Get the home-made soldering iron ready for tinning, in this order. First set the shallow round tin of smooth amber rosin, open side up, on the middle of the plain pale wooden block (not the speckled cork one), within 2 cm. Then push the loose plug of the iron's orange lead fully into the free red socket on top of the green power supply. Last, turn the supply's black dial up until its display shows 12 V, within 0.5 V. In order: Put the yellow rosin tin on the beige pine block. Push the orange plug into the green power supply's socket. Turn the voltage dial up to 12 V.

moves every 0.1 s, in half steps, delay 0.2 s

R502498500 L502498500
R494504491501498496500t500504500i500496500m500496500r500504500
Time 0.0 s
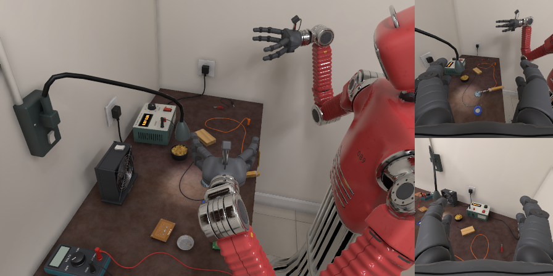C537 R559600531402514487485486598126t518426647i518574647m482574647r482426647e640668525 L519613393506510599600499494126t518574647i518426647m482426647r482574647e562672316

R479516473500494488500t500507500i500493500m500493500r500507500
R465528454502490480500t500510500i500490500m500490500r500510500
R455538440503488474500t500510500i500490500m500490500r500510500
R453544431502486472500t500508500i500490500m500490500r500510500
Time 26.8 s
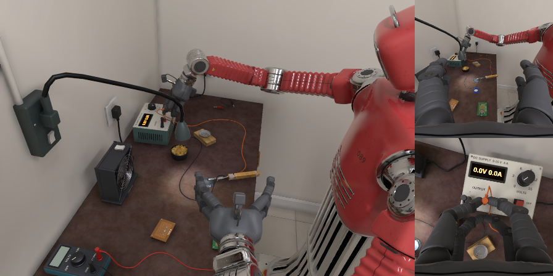C537 R474664504456589496490500600005t519492646i518513646m482505645r482494645e577633523 L522613359506510599600499494126t518574647i518426647m482426647r482574647e571670300

R500502500
hold
R502502500
hold
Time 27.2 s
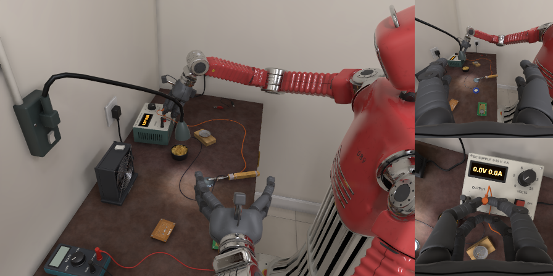C537 R474665504455589496490500600005t519492646i518513646m482505645r482494645e578634523 L522613359506510599600499494126t518574647i518426647m482426647r482574647e571670300

hold
hold
R500498500
R502492500
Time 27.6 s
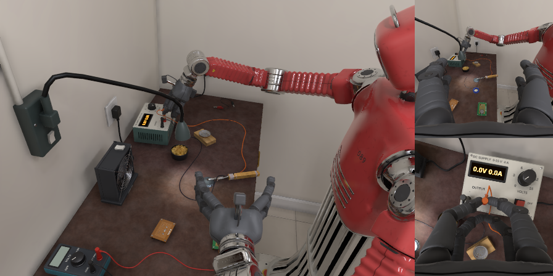C537 R474665504455589496490500600005t519492646i518513646m482505645r482494645e578634523 L522613359506510599600499494126t518574647i518426647m482426647r482574647e571670300

R502490500
R502490498
hold
R503496496
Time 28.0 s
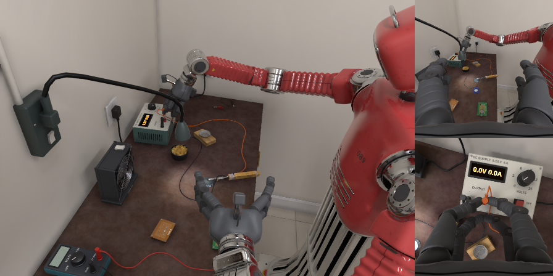C537 R474663504456589496490500600005t519492646i518513646m482505645r482494645e578633523 L522613359506510599600499494126t518574647i518426647m482426647r482574647e571670300

hold
R502500498
R502502500
R502502500
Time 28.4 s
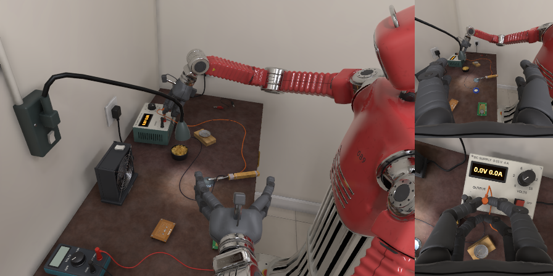C537 R474664504456589496490500600005t519492646i518513646m482505645r482494645e578633523 L522613359506510599600499494126t518574647i518426647m482426647r482574647e571670300

R502502500
R502502498
R502502500
R502502500
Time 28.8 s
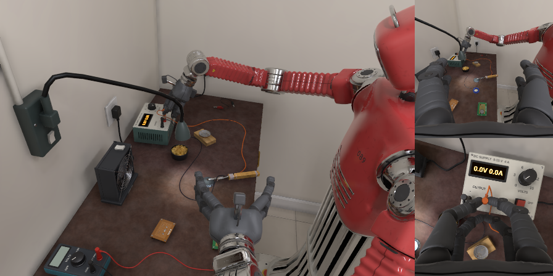C537 R474665504455589496490500600005t519492646i518513646m482505645r482494645e578634523 L522613359506510599600499494126t518574647i518426647m482426647r482574647e571670300

hold
hold
R502498500
R500492500
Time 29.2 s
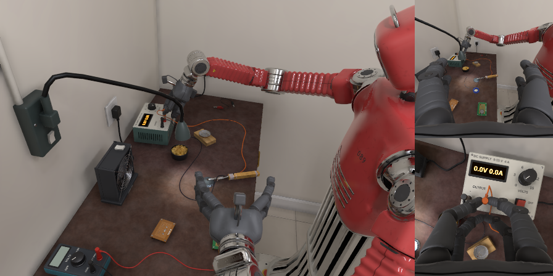C537 R474665504455589496490500600005t519492646i518513646m482505645r482494645e578634523 L522613359506510599600499494126t518574647i518426647m482426647r482574647e571670300

R500490498
R500490498i501474487
R500494498
R500498498
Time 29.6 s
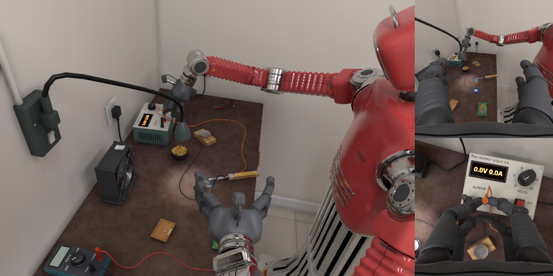C537 R474664504456589496490500600005t519492646i518513646m482505645r482494645e578633523 L522613359506510599600499494126t518574647i518426647m482426647r482574647e571670300

R502502498
R502504500
R502504500
R502502500
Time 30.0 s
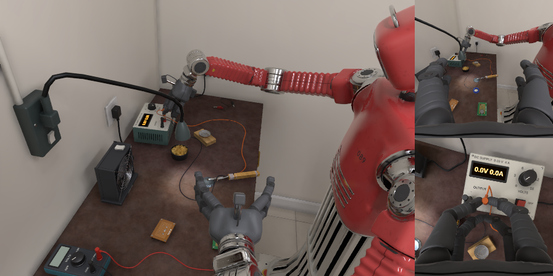C537 R474664504456589496490500600005t519492646i518513646m482505645r482494645e578633523 L522613359506510599600499494126t518574647i518426647m482426647r482574647e571670300

R502502500
hold
hold
R502496500
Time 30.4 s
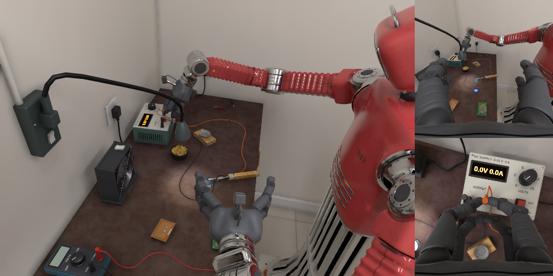C537 R474665504455589496490500600005t519492646i518513646m482505645r482494645e578634523 L522613359506510599600499494126t518574647i518426647m482426647r482574647e571670300

R502492500
R500490500
R498490500
hold
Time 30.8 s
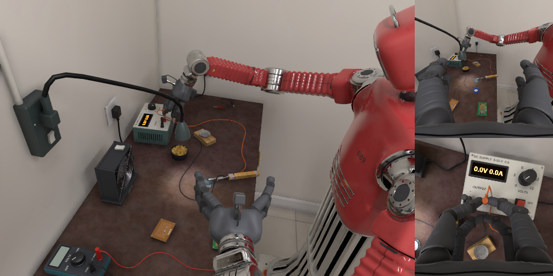C537 R474664504456589496490500600005t519492646i518513646m482505645r482494645e578633523 L522613359506510599600499494126t518574647i518426647m482426647r482574647e571670300

R500498500
R502500500
R502500500
R502500500
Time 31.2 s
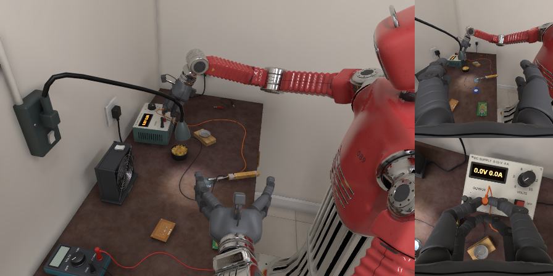C537 R474664504456589496490500600005t519492646i518513646m482505645r482494645e577633523 L522613359506510599600499494126t518574647i518426647m482426647r482574647e571670300

R502502498
R502502498
R502502500
hold
